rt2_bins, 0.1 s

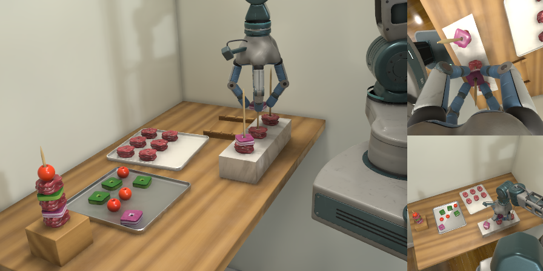R 396 52 152, 0 -1 -100, 67 -74 0, 38, tips 0 -28 157, 29 0 157, 0 29 157, -28 0 157. Base. Camera -252 828 507, 68 -62 -40, -69 -72 -5

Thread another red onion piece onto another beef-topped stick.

0 128 128 121 128 128 128 219 128 128 128 128 128 128 128 128 128 128 128 128 128 128 128
